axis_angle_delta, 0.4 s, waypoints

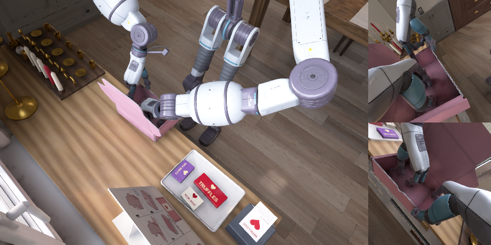R 500 -77 833, -14 -19 -97, 95 25 -19, 24, tips 65 38 150, 28 132 153, 8 34 117. L 548 83 782, -1 0 -100, -6 100 0, 28, tips 22 -34 152, 29 -81 153, 6 -84 153. Camera 956 563 1720, -44 -34 -83, -68 73 6

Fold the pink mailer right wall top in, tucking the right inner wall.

right position: -0.6 1.2 0.1; rotation: -0.52 0.30 -0.80 18.8; gripper: 1.1; thumb: 1.1 0.9 -0.5; index: 0.4 -0.8 0.3; middle: 0.0 -0.1 -0.6
left position: -0.5 0.2 -2.2; rotation: 0.23 0.84 -0.50 0.6; gripper: 3.5; thumb: 0.0 0.3 0.1; index: 0.1 -0.5 0.1; middle: 0.0 -0.3 0.2
